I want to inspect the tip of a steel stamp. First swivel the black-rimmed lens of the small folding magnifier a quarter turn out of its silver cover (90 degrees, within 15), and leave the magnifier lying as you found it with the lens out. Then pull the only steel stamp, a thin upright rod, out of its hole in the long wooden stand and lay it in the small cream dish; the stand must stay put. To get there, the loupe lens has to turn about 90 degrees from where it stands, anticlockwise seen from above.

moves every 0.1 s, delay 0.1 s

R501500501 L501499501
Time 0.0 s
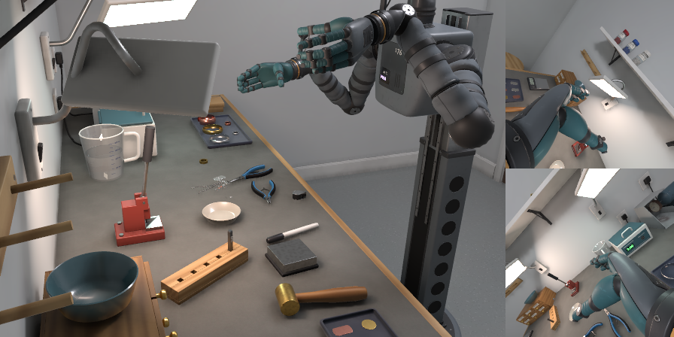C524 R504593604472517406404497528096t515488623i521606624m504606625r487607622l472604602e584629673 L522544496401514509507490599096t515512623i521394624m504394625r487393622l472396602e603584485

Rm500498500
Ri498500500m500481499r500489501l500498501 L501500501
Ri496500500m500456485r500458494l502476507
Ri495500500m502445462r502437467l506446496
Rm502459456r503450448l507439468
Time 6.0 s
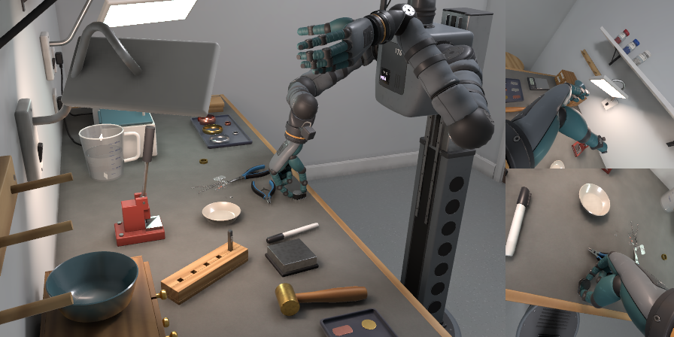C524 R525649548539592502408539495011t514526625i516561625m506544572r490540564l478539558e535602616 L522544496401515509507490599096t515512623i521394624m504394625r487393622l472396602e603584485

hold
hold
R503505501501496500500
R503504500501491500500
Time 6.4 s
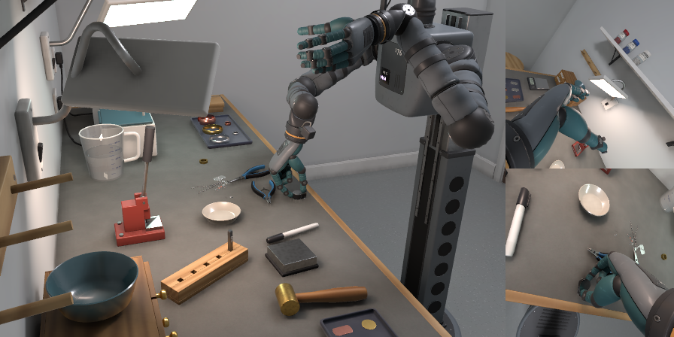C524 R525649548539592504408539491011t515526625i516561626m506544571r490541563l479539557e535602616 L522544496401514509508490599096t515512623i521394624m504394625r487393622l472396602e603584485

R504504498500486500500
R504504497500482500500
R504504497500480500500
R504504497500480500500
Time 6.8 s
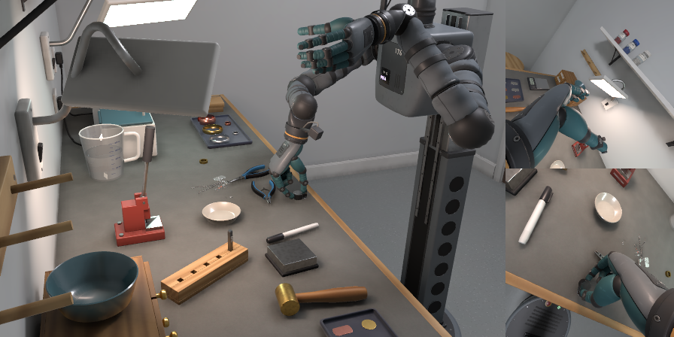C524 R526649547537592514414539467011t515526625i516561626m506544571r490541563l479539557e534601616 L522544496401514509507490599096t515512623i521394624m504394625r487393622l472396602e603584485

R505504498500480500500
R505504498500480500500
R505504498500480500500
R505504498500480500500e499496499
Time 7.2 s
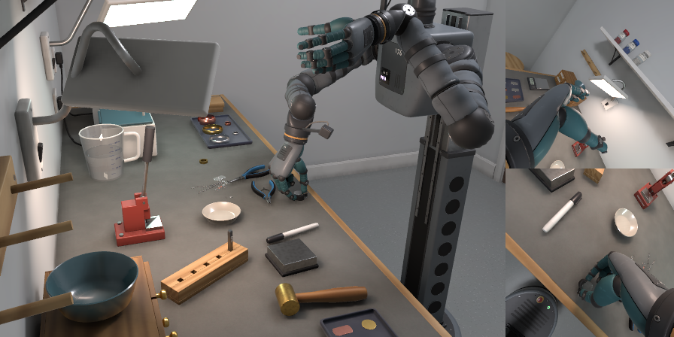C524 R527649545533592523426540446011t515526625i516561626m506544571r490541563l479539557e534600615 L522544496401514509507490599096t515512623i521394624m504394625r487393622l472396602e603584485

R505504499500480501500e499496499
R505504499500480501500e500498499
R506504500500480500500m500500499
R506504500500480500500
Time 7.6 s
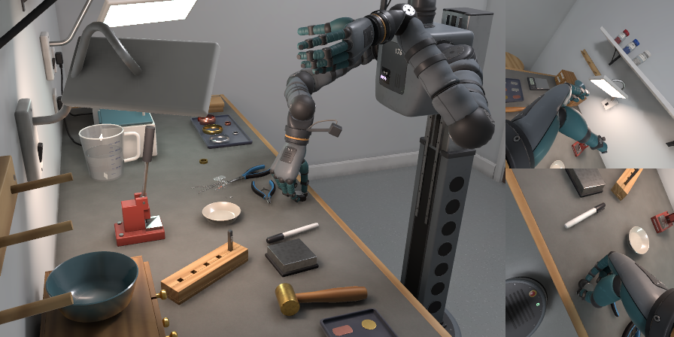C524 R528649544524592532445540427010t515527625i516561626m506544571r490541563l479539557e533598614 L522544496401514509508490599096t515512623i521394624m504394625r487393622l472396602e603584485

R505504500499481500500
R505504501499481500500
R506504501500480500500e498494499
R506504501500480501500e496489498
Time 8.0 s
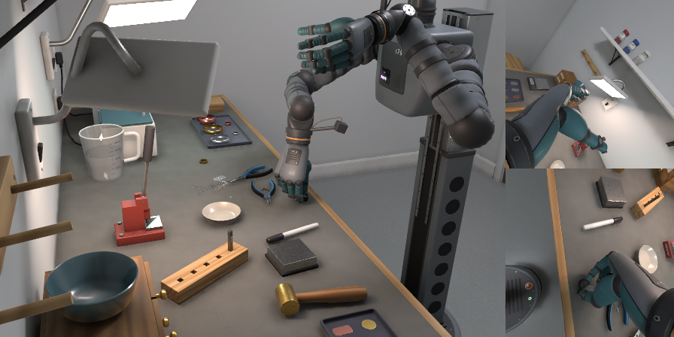C524 R530649543514592537468540414010t515527625i516561626m506544570r490541563l479539557e533596613 L522544496401514509508490599096t515512623i521394624m504394625r487393622l472396602e603584485

R506504502499480501500e496490499
R506504503499480500500e497492499
R505505503500480500500
R505505503500480500500
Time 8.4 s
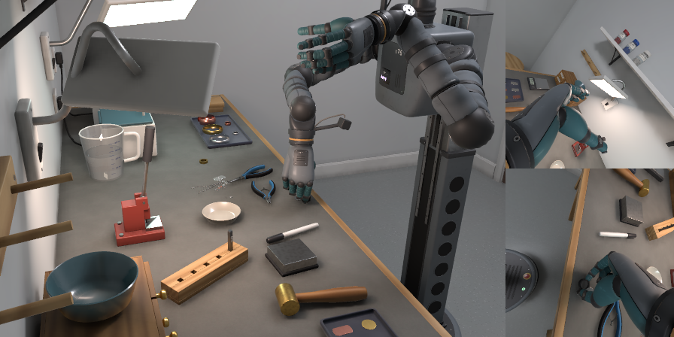C524 R532649543500592540498540408011t515526625i516561626m506544570r490541563l479539557e532592612 L522544496401514509508490599096t515512623i521394624m504394625r487393622l472396602e603584485

R506504504500480500500
R505504504500481500500
R504504504499485499500
R503504504499489499500
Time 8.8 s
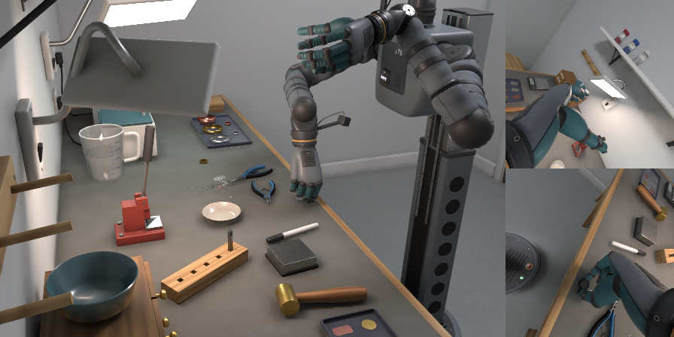C524 R533649543492592539519540410011t515526625i516561626m506544570r490541563l479539557e532592611 L522544496401514509508490599096t515512623i521394624m504394625r487393622l472396602e603584485

R502504504500494500500
R501505504500498500500
hold
hold
Lm500501500
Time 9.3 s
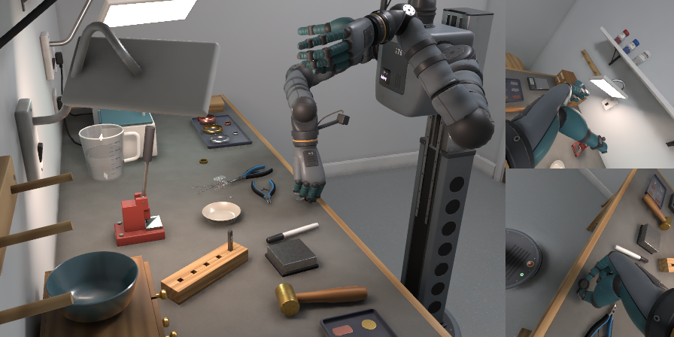C524 R533649543490592538524539411011t515526625i516561626m506544570r490541563l479539557e532592611 L522544496401514509508490599096t515512623i521394624m504394625r487393622l472396602e603584485

Li498500500m500515500r500508501l500501501
Li496500500m500547485r500538496l502520507
Li495500500m501555465r502563471l505552498
Lm502541453r502553450l507562471
Li498500500m502517465r502526452l505541452
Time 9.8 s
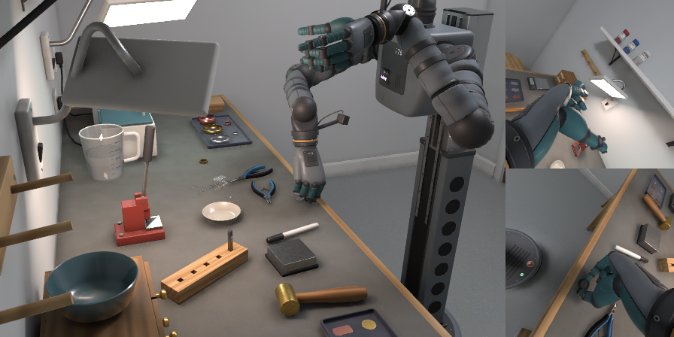C524 R533649543490592538524539411011t515526625i516561626m506544570r490541563l479539557e532592611 L522544496401515509508490599073t515512623i516396624m505452592r489456594l477448599e603584485

Lr501504473l502513464
Lm501501495l500500483
hold
R500503503i500499499 L498506499499501499500t500495501i500505501m500500499r500500499l501499497
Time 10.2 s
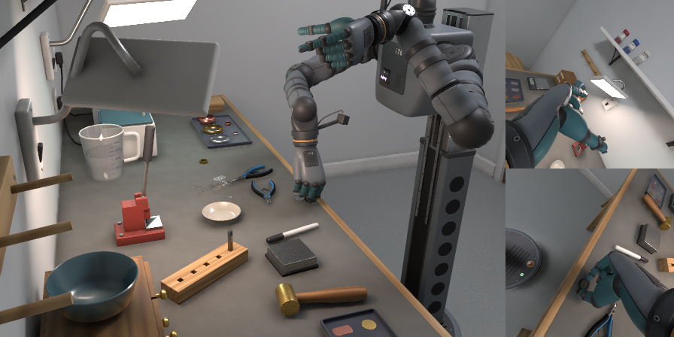C524 R533649543490592538524539411011t515526625i516561626m506544570r490541563l479539557e532592611 L522544496401514509508490599072t515512623i515395624m506456575r490460567l478462562e603584485

R500500504t500501500i499504500m500500502r500500501l500500501 L494518496498504496500t500489501i500511501
R500497503t500495500i499510500r500500502l500500502 L490530491496507493500t500488501i500512501
R500493502t500493500i499511500m500500502 L487539487495509492500t500487500i500513500
R501488502i500509500m500500502r500500502l500500502 L486545485494510491500t500488500i500513500e531503499
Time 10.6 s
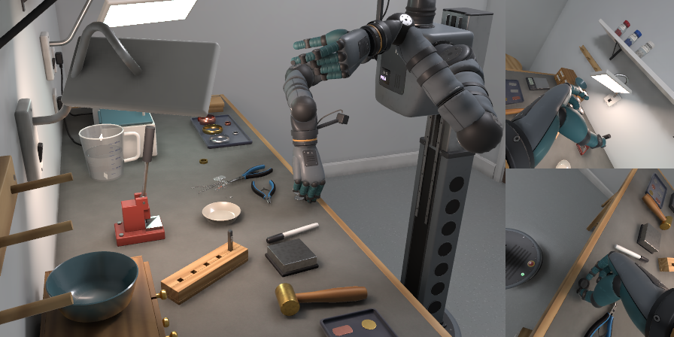C524 R533649543490592538524540411015t515525625i515567626m506544572r490541564l479539558e532591611 L518555493404522516515493599054t515501624i516407625m506456574r490460566l479461560e613587485

R501484502i500504500e497488499 L486547484494510490500t500487500i500513500e525500499
R506482509m500500502e493486505 L486547484494510490500t500487500i500513500e514501501
R514481521r500499501 L486547484494510490500t500489500i500505500e507503501
R520480533 L485547485494510489500t500497500i500505500e499505501
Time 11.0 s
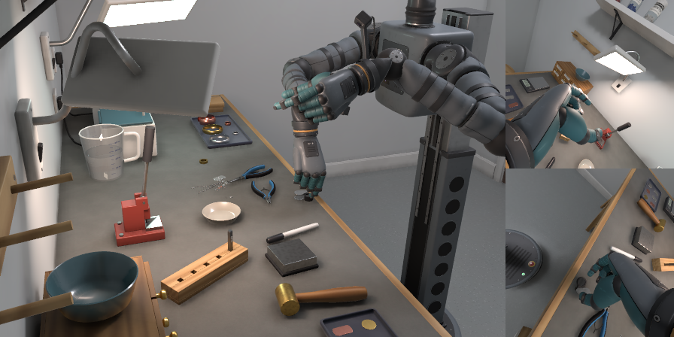C524 R535642546490592538524539411023t515521625i515573626m506544574r490541565l479539559e529586616 L512576486412538528529498596030t515485624i516423625m506456574r490460566l479461560e621587485

R522478540 L485546484494510490500t500498500
R520477544 L484546485494510490500t500498500
R516478547 L483547485493509490500t500495499i500505499m500500499r500500499l500500499
R509480549 L482547487493510490500t500499500i500501500m500501500
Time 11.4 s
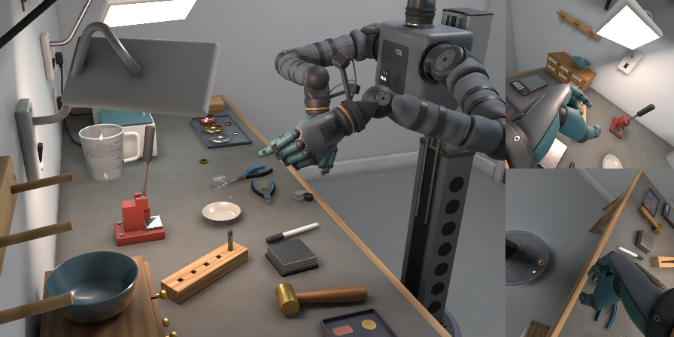C524 R544632563489592537524539411023t515520625i515573626m506544574r490540566l479539559e524584632 L505598478424554536544501590025t515481624i516426625m506456574r490460566l479461560e616591486

R500481550 L481548489494510489500t500496500i500504500m500500499
R488485548 L481545491494509490500t500501501i500498501m500500501
R475490544 L481541494494509491500r500500501
R465494536 L482533498495507493500m500500501
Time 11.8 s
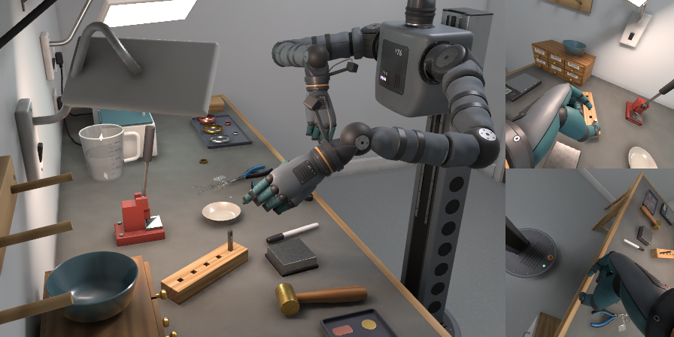C524 R541625584489592537524539411023t515520625i515573626m506544574r490540566l479539559e525581653 L497619473439568541557501582021t515479625i516428626m506457574r490460565l479461559e604597489

R457499527 L485524502496505494500
R452503518e504496514 L491514503498503496500i499500500
R449505511 L497505502
R451506505 L500500501499500500500
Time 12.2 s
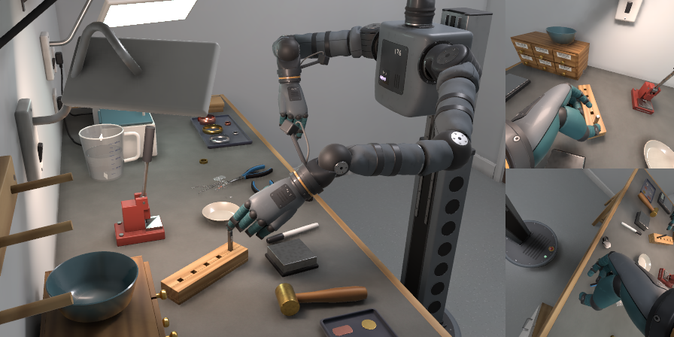C524 R521625594490592538524539411023t515520625i515573626m506544574r490540566l479539559e527579661 L492629473448574542563500578023t515480625i515427626m506457575r490460566l479461559e597598492

R456507500
R464506497 L501499502
R473504497
R484502498
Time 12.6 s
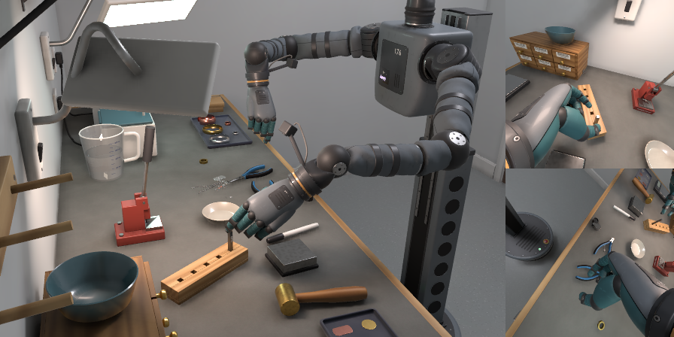C524 R502628594491592538524539411023t515520625i515573626m506544574r490540566l479539559e525580655 L492629473448574542562500578023t515480625i515427626m506457575r490460566l479461559e597598492

R495501499
R500500501
hold
hold
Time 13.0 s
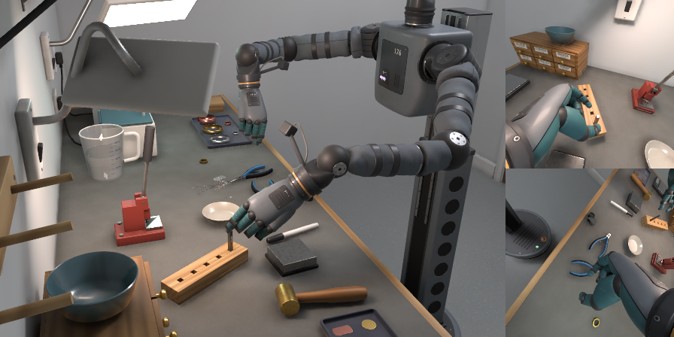C524 R500628594490592538524539411023t515520625i515573626m506544574r490540566l479539559e525580654 L492629473448574542562500578023t515480625i515427626m506457575r490460566l479461559e597598492

hold
hold
R501500501 L502498502
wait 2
L501499502
hold
L500501502t500495500i500504500
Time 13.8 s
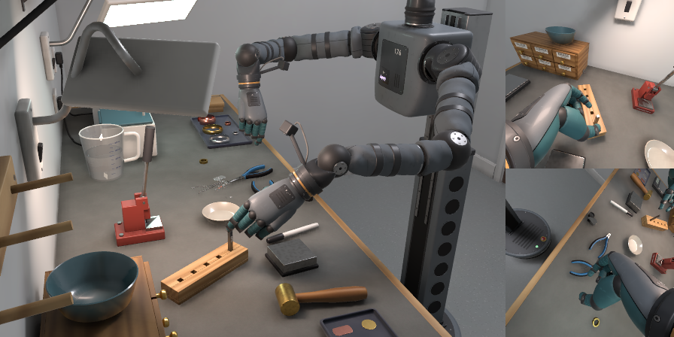C524 R500628594490592538524539411023t515520625i515573626m506544574r490540566l479539559e525580654 L492629473448574542562500578023t515480625i515427626m506457575r490460566l479461559e598598492

L497508503t500493500i500507500
L494516503500501500500
L493518505t500494500i500507500
L494516506t500494500i501507500
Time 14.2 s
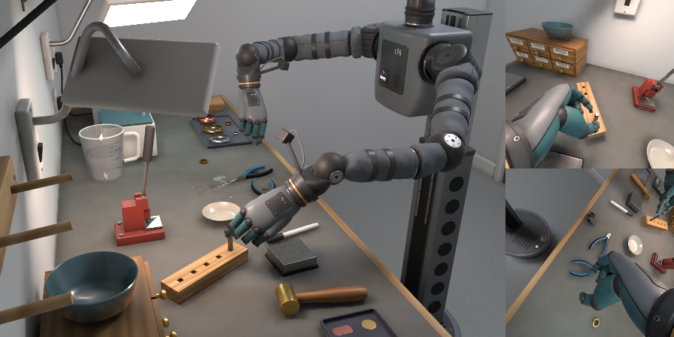C524 R500628594490592538524539411023t515520625i515573626m506544574r490540566l479539559e525580654 L489636474448574543563500577011t515472625i515435626m506457575r490460566l479461559e594600494

L496512506t500494500i501507500
L498507505t500494499i501507499
L500503503t500494500i501507500
Lt499495500i500506500
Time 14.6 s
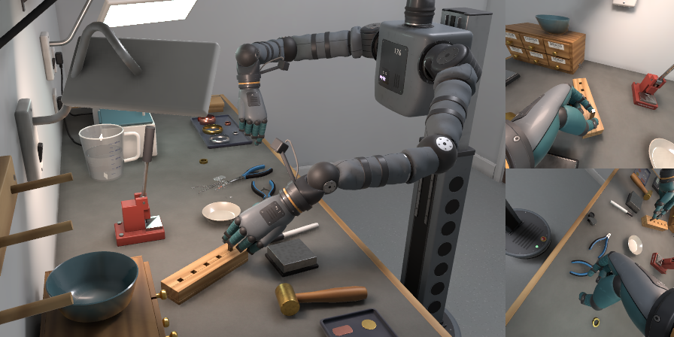C524 R500628594490592538524539411023t515520625i515573626m506544574r490540566l479539559e525580654 L488639475448574542563500578000t515465625i516443626m506457575r490460566l479461559e593602496

Lt499495500i500505500
Lt500496498i500505498
Lt501488495i502513495m500500497r500500498l500500499
Lt503480492i504520491r500500497l500500497
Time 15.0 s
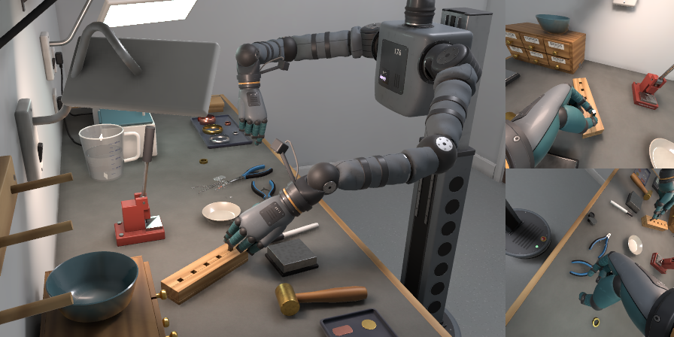C524 R500628594490592538524539411023t515520625i515573626m506544574r490540566l479539559e525580654 L488639475448574542563500578000t515464624i516445626m506457574r490460566l479461559e593602496

Lt503478491i504521490m500500497l501500497
Lt503479492m500500497r500500497
Lm500500497r500500497l501499498
Lm500500497l500500498
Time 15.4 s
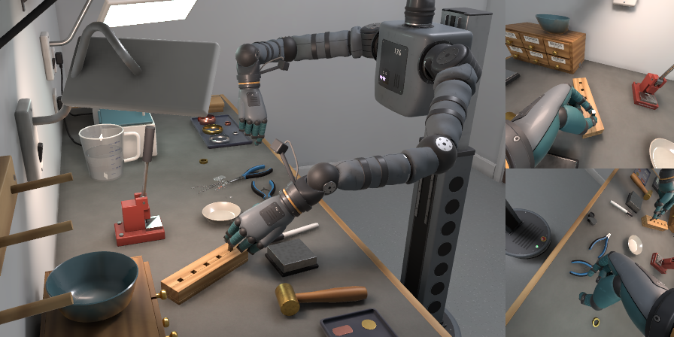C524 R500628594490592538524539411023t515520625i515573626m506544574r490540566l479539559e525580654 L488639475448574542563500578000t515463624i517446625m506456570r490460562l479460556e593602496

Li503520491m500500497r500500497l500500498
Lm500500497l500500498
L501498501m500500497r500499497l500499498
L501495501
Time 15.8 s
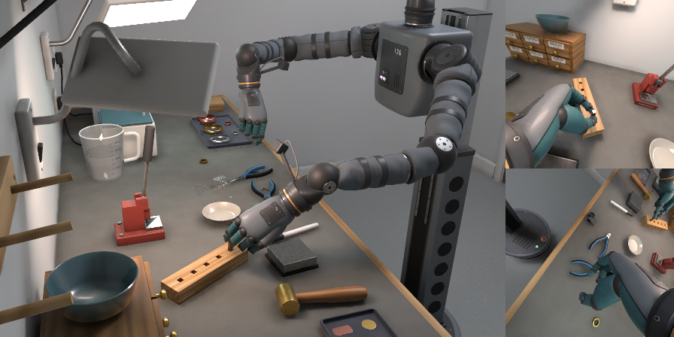C524 R500628594490592538524539411023t515520625i515573626m506544574r490540566l479539559e525580654 L488639475448574542563500578000t515463624i518446626m506456566r490460559l479460553e593602496

L501491502m500499497r500499498l500499498
L501487502
L501484501
L501480501t504479492r499499499l500499499
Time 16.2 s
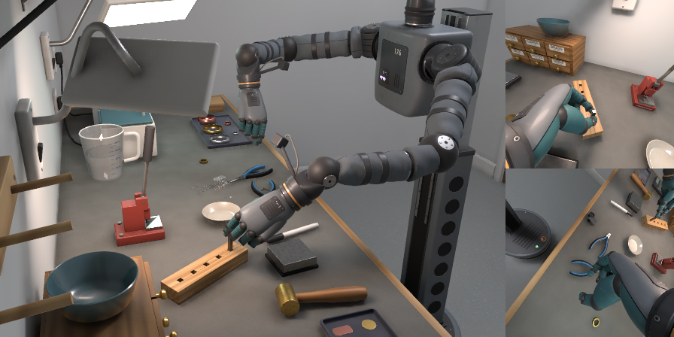C524 R500628594490592538524539411023t515520625i515573626m506544574r490540566l479539559e525580654 L488634475448574542563500578000t515462624i518446626m506455563r490459557l478459551e593600495

L501481502
L501487502
Lt505480492i502521490r500498499
hold
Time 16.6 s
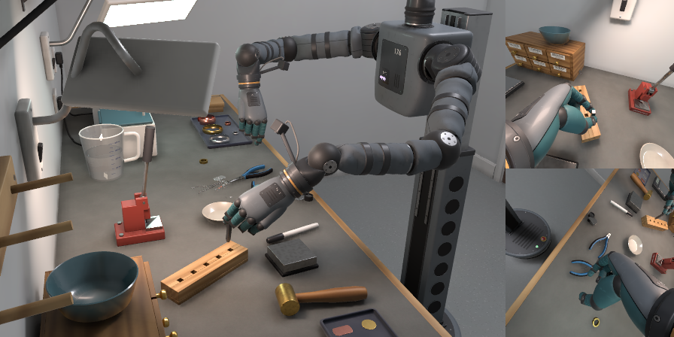C524 R500628594490592538524539411023t515520625i515573626m506544574r490540566l479539559e525580654 L488629475448574542563500578000t515462624i518446626m506455563r490458556l478458551e593598494

hold
L500493506495504499500
L499486511490508497500
L498482517486511496500
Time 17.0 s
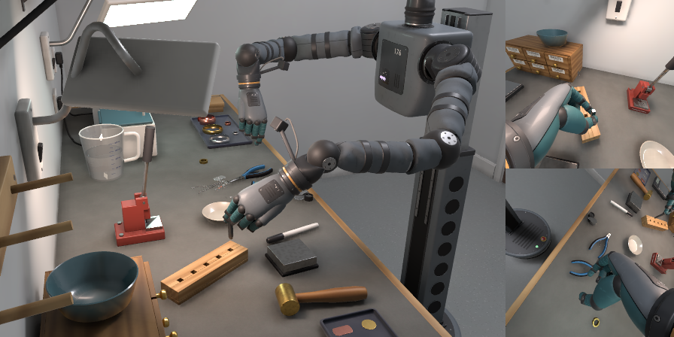C524 R500628594490592538524539411023t515520625i515573626m506544574r490540566l479539559e525580654 L487626477452578540568504573000t517463624i516446625m506455563r490457556l478458551e593597493

L498483523483513496500
L497487528481515496500e492491500
L496491530481515496500e491492501
L496494530482515496500
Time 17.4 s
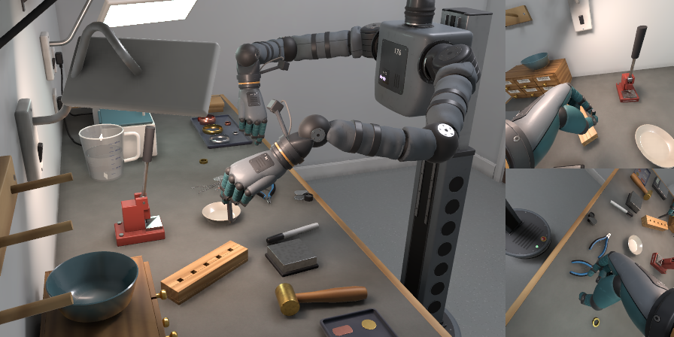C524 R500628594490592538524539411023t515520625i515573626m506544574r490540566l479539559e525580654 L486621487464590525582517554000t517463624i516446625m506455563r490457556l478458551e591593493

L497497531482515496500
L497499531482515496500
L497501531482514496500
L497503531482514496500t502479492
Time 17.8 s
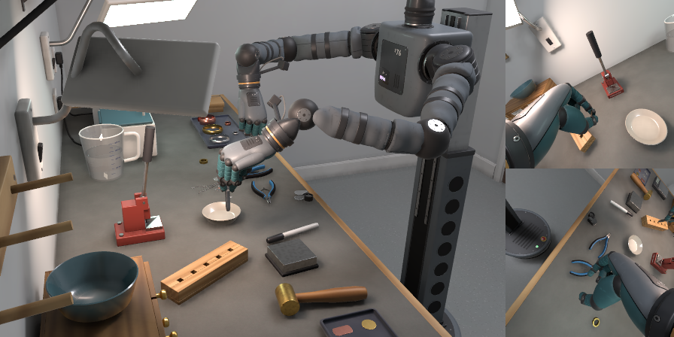C524 R500628594490592538524539411023t515520625i515573626m506544574r490540566l479539559e525580654 L485621500474596505593523528000t517463624i516446625m506455563r490457556l478458551e586592495

L497506530482515496500
L497508529482515495500
L498510529482514495500
L498511529482514496500
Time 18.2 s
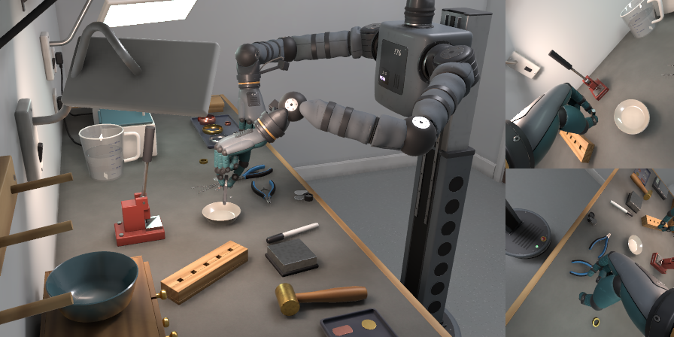C524 R500628594490592538524539411023t515520625i515573626m506544574r490540566l479539559e525580654 L483626513480596480598520497000t517463624i516446625m506455563r490457556l478458551e580592498

L498513527482515496500
L498515525482515496500
L499517523482514496500t501479492
L500519520483513496500
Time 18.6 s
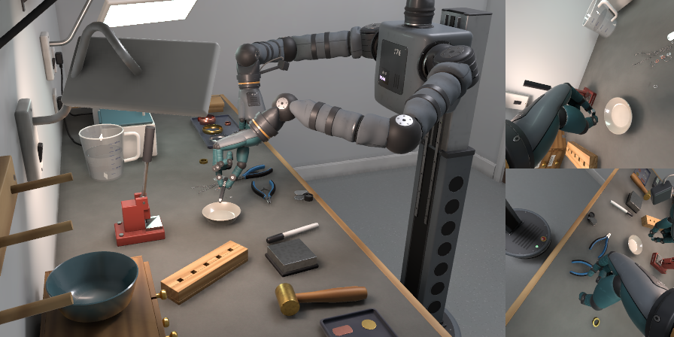C524 R500628594490592538524539411023t515520625i515573626m506544574r490540566l479539559e525580654 L482632522480590461596511474000t517463624i516446625m506455563r490457556l478458551e575594503

L500518516485512497500
L500515511489510498500e492500508
L501511507492507498500
hold
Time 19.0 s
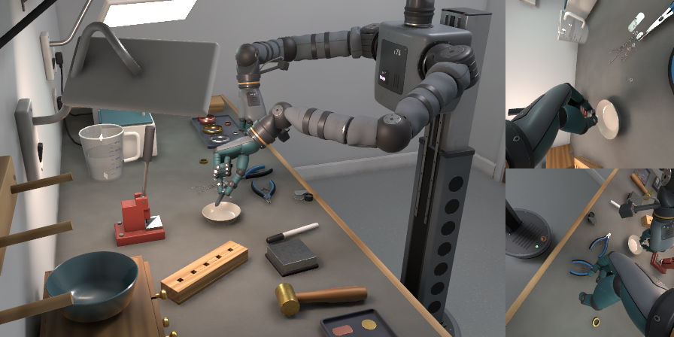C524 R500628594490592538524539411023t515520625i515573626m506544574r490540566l479539559e525580654 L481638527476582448591500459000t516463624i516446625m506455563r490457556l478458551e572594507

L502501501
L502500500500500500500
hold
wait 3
L502500499
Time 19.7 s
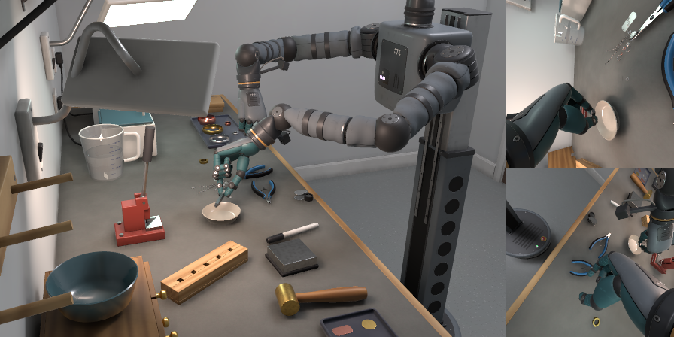C524 R500628594490592538524539411023t515520625i515573626m506544574r490540566l479539559e525580654 L481639527476582448591500458000t516463624i516446625m506455563r490457556l478458551e572594507

hold
hold
hold
L501511498
L502523496
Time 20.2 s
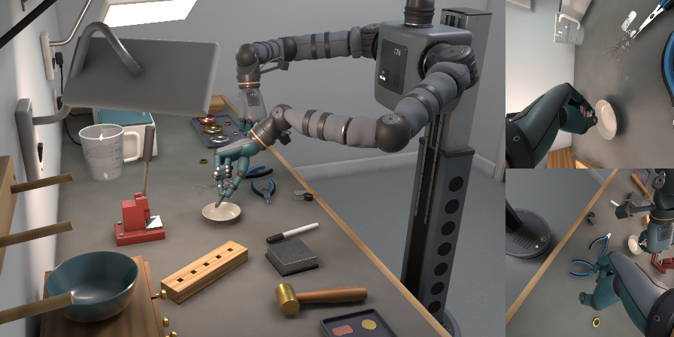C524 R500628594490592538524539411023t515520625i515573626m506544574r490540566l479539559e525580654 L481641526476582448591500458000t516463624i516446625m506455563r490457556l478458551e572595507

L502523497
L502516499
L502510501
L501505501
